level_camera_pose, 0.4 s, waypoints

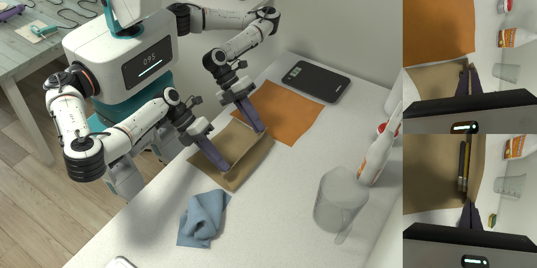R 43 864 659, 61 69 -39, 51 -72 -47, 2. L 162 864 815, 54 69 -49, 58 -72 -37, 7. Base. Camera 1837, -2 74 68, 100 3 0
R511716415561569461551428453002 L541716454554569451558428463007 B500500500

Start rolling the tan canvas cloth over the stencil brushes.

R508719417565562456545422457000 L538719456559562448553422467004
